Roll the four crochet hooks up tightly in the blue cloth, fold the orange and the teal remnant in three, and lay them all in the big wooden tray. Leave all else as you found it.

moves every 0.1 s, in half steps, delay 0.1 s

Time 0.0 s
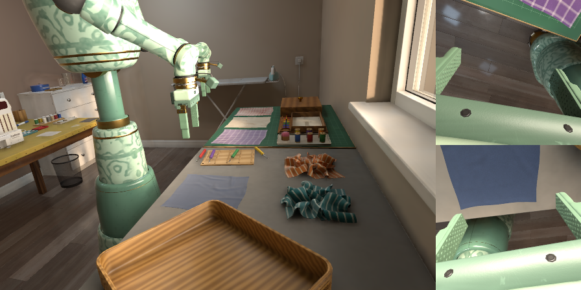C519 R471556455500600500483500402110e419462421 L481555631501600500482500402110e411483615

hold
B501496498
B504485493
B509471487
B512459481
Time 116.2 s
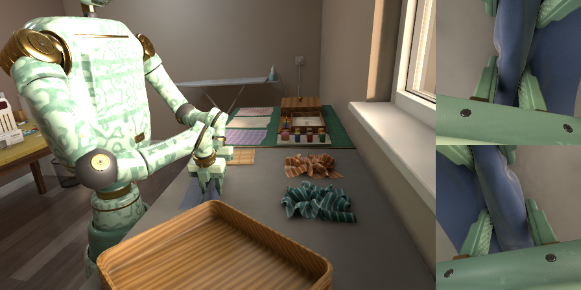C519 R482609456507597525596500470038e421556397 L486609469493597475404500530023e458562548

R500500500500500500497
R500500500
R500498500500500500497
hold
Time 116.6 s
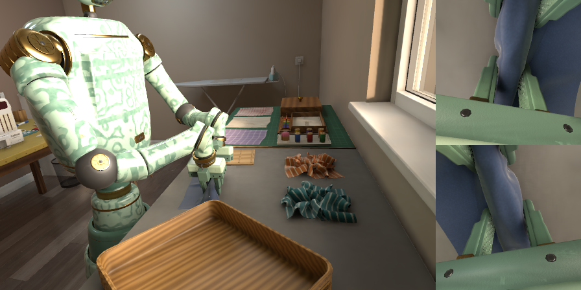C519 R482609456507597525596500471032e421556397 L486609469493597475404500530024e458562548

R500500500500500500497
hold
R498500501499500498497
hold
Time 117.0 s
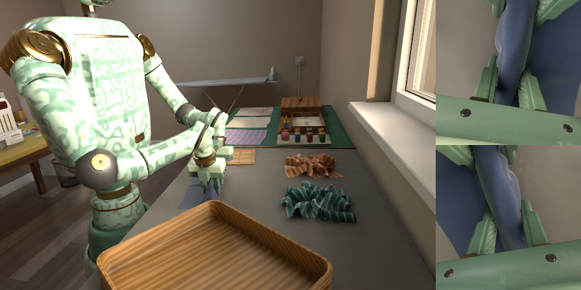C519 R482609456507597525596500471027e421556397 L486609469493597475404500529024e458562548

R500498500502500499497
hold
R502498499500502500500 L497500499
hold
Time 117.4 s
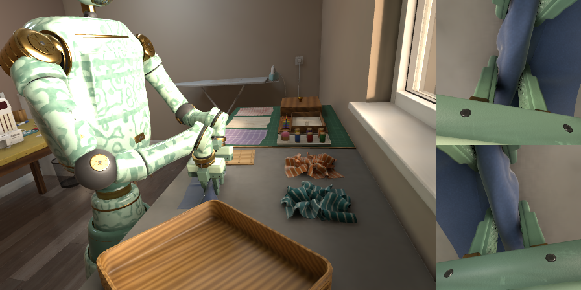C519 R481609456508596525596500471026e420556397 L486609469493597475404500530023e458562548

hold
hold
hold
hold
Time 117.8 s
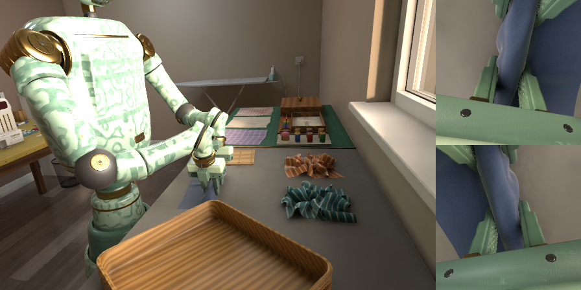C519 R481609456507597525596500471026e421556397 L486609469493597475404500529023e458562548

hold
hold
hold
hold
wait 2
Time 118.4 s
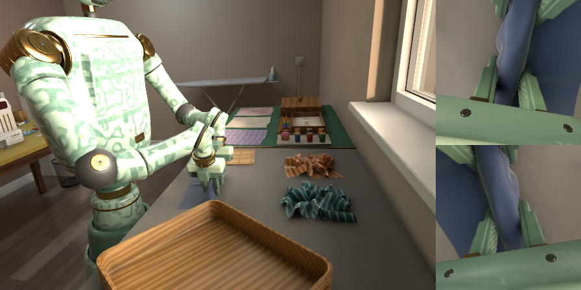C519 R481609456507597525596500471026e421556397 L486609469493597475404500529023e458562548

hold
hold
hold
hold
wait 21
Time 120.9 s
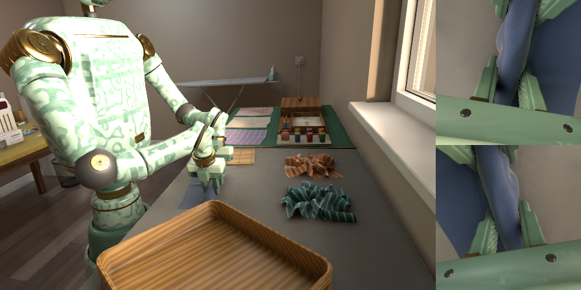C519 R481609456507597525596500471026e421556397 L486609469493597475404500529023e458562548

hold
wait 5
L497500499500500500510
L497500499500500500506
hold
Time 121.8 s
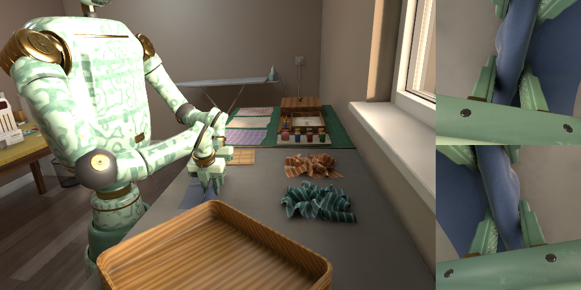C519 R481609456507597525596500471025e421556397 L486609469493597475404500529034e458562548

hold
hold
hold
L499502498
hold
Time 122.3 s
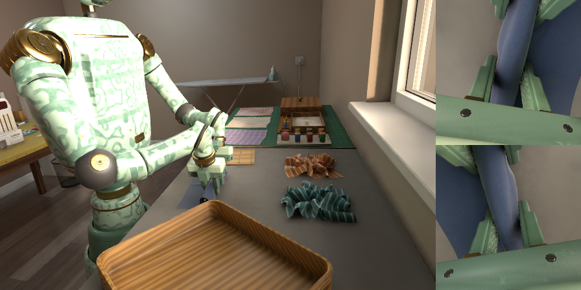C519 R481609456508597525596500471025e421556397 L486609469493597475404501529030e458562548

L498502501
hold
hold
R500500500500500500505
hold
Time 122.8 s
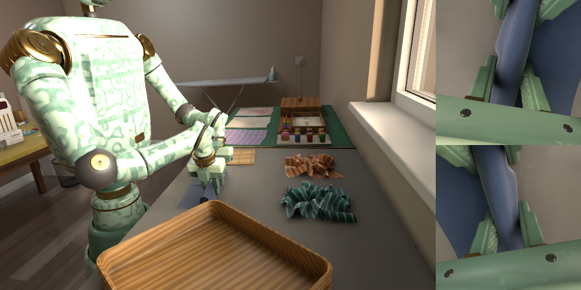C519 R482609456508597525596500471025e421556397 L486609469493597475404501529030e458562548

hold
hold
hold
hold
hold
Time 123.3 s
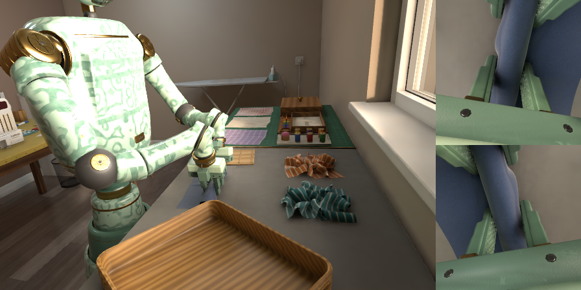C519 R482609456508597525596500471030e421556397 L485609469493597475404500529029e458562548

hold
R498498501500500500497 L500498500500500500497
R498498501500500500496 L500498500500500500509
R500500500 L500500500500500500497
hold
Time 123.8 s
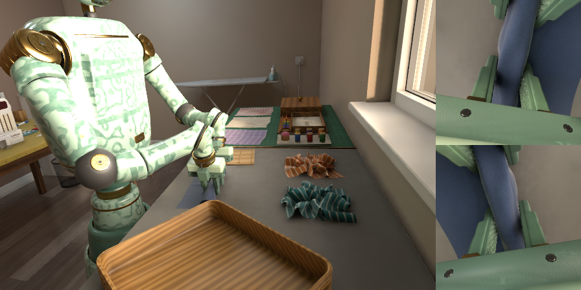C519 R481609456508597525596500471027e421556397 L486609469493597475404500529029e458562548

R500500500500500500497 L497500499
R500498500500500500496 L497498499500500500497
hold
hold
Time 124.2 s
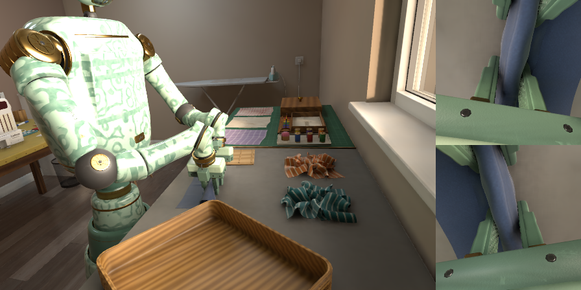C519 R481609456507597525596500471023e421556397 L486609469493597475404501529022e458562548

hold
R500500500
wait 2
R504500500498502497500 L502500499
R510498496498502494500 L506500498499502498500
R510498496498502494500 L508498497498502494500
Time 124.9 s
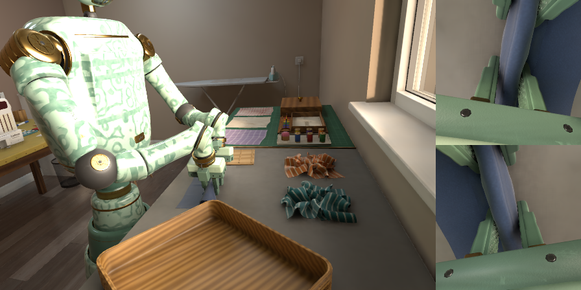C519 R482609456509597524596499470023e421556397 L486609469493597475404501529022e458562547

R508498497498502494500 L506498498498500494500
R506498498497500492500 L504500500497500492500
R506498498498500489500 L503500501496502490500
hold
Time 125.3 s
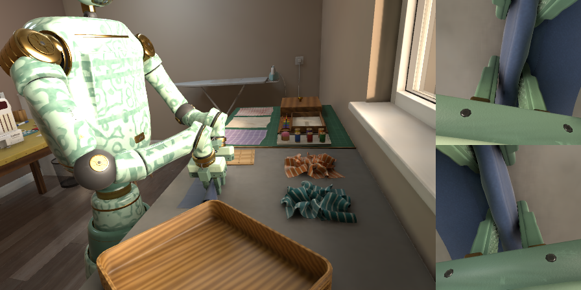C519 R484609455514596523595493471023e420557396 L488609469498596474405506530022e458562548

L500500500
hold
hold
R500500500496500493500 L498500501497498492500
R500500500493500485500 L498500501495498484500
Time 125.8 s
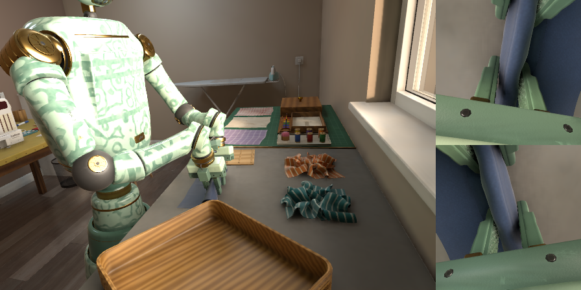C519 R484609455516596523595491470023e419557396 L488609469500596473405508530022e457562549

R497498499494500483500 L497500502495498482500
R499498498494500483500 L498498501495500482500
R499498498494500483500 L498498501495500482500
R500496500494500483500 L498498501495500482500
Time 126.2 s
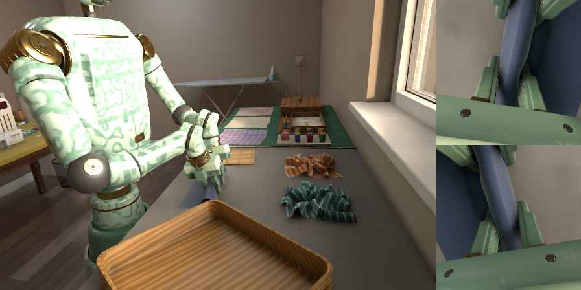C519 R484609455527595518594479471023e416558395 L488609469512595470406521528022e454564552

R498498501495500482500 L497498502495500484500
R498498501495500482500 L498498501494500483500
R497498499495502484500 L498498501495500482500
R498498501495502484500 L497498502495502482500
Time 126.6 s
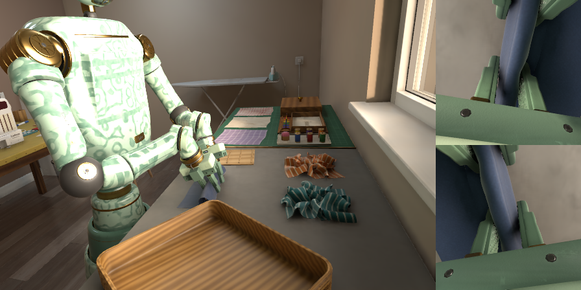C519 R483608455539591515590466473023e412560394 L487608469524591466410533527022e450565555

R500498500495500482500 L498498501495502482500
R498496501495500482500 L497500499495500484500
L498500501496500490500
hold
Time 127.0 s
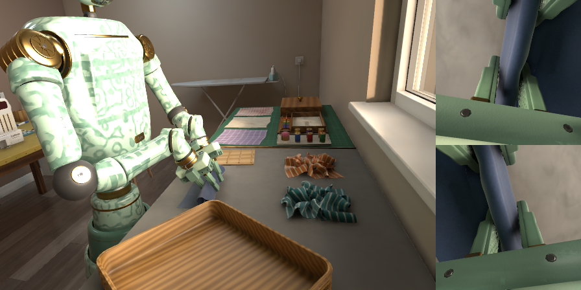C519 R483607455550586511585454474023e408561394 L487607469535586463415546526022e447565558

hold
hold
R500500500497500492500 L498502501498500494500
R498500501496500486500 L498500501497500488500
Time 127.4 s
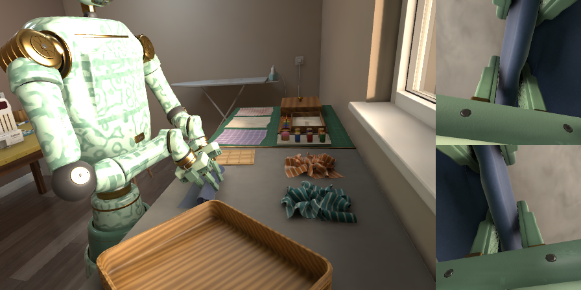C519 R483607455551585511584453474023e408561394 L487607469536585462416547526022e447565559

R497498502497500483500 L497500502497500483500
R498500501497498483500 L497500502497500483500
R498500501498498485500 L497500502495500484500
R497500502496500486500 L497500502495502484500
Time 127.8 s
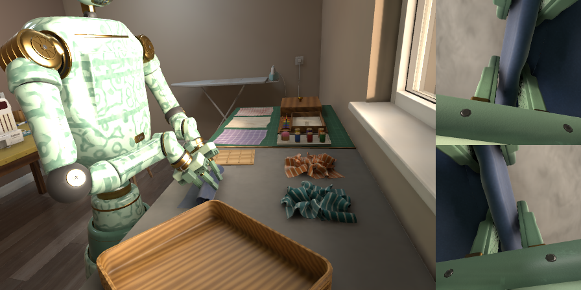C519 R483607455560579509579443476023e405562394 L487607469545580460421556524022e444566561

R498500501495500484500 L497500502498502485500
R498500501495500484500 L497502502498500485500
R497500499495500484500 L498502501495500484500
R497500502498500485500 L497500502495500484500
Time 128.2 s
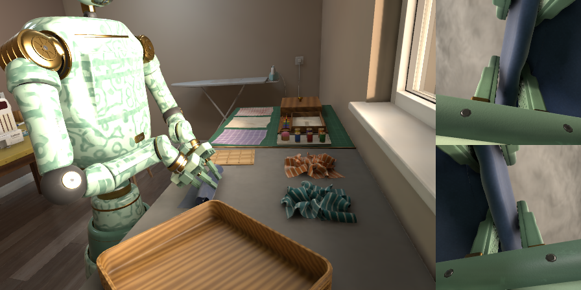C519 R482607456569573506572434478023e401563394 L486606469553573457428566522022e441566563

R497500502498500485500 L497502502496500486500
R497500499495500484500 L498502501496500486500
R497500499495500484500 L498502501497500483500
R498500501496500486497 L498502501498500485500
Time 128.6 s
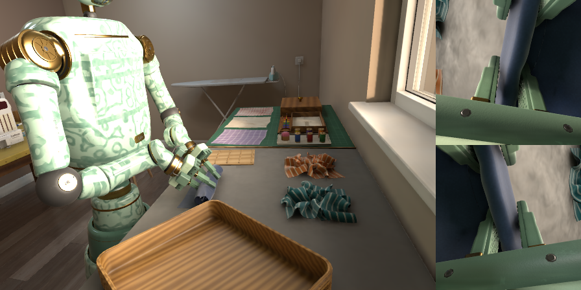C519 R482606456576564504564425481023e398564394 L486606469561565454436574520022e438566565

R498500501497500492496 L498502501497500492500
R498502501498500497509
R500502500
hold
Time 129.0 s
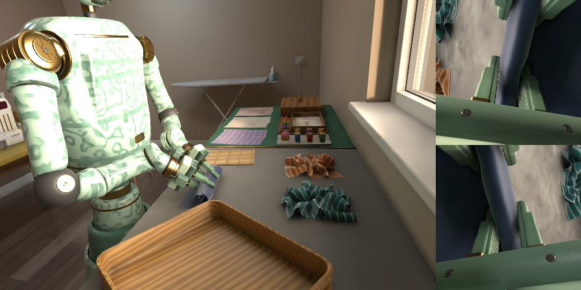C519 R481606456581559502558421483022e397564395 L485606469565559453441579518022e436567566

hold
hold
R497502499501502502500 L498504501
R496502500 L497504502
R494502502 L497504502
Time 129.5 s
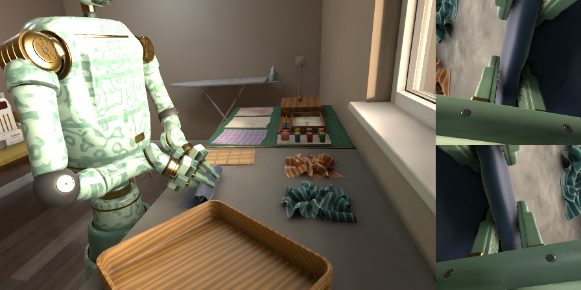C519 R481606456581559502558421482022e396565395 L485606469565559453441579518022e436567566

R492502503501500502500 L494504502
R492502503 L492504503
R492502503 L492504503
hold
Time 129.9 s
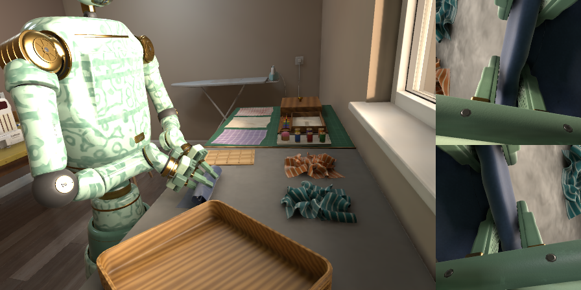C519 R480606456581559502559421482022e396565395 L484606470565559453441579518022e436567566

hold
hold
R500504500505500511500 L501504502505500511500
R500504500509500522500 L503506501508502521500
R503506498510500527500 L504506500509502525500
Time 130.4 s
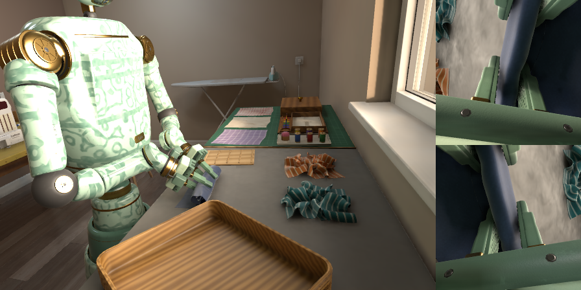C519 R480606456579561503561423481022e396565395 L484606470564561454439577519022e436567566

R504506500507500526500 L506506501508500528500
R503506498507500526500 L506506501508500528500
R503506498508500528500 L503506501509500525500
R503506498508500528500 L503506501509500525500
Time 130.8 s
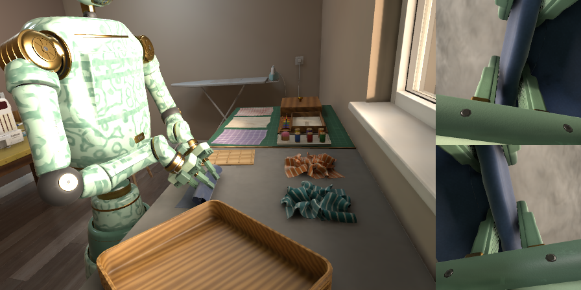C519 R480607456566575507574437477022e400564395 L484607470550575457426563523022e440566564

R503506498509500525500 L503506501510500527500
R503506498509500525500 L503506501510500527500
R503506498508500523500 L503506501509500525500
R502504499503500517500 L501504502505500516500
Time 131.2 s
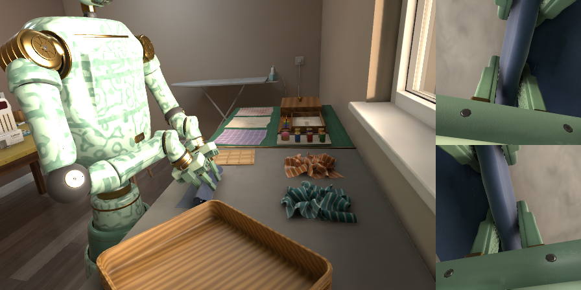C519 R481608456551585512585454474022e405562395 L485607469536585462416547527022e445566559

hold
hold
hold
hold
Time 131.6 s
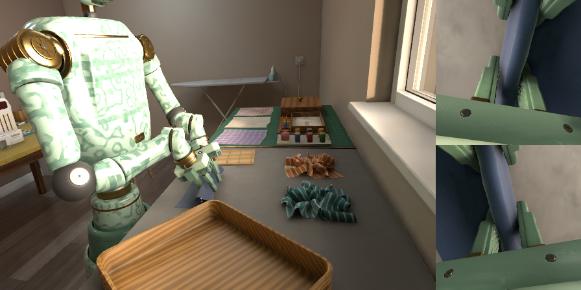C519 R481608456544589514588460473022e407562395 L485608469530588464413541527022e446566558

R502502499502502503500
R503502498503502508500 L500500500500500500506
R505502497504502514500 L500498500
R505502497506502520500 L499494503500500500505
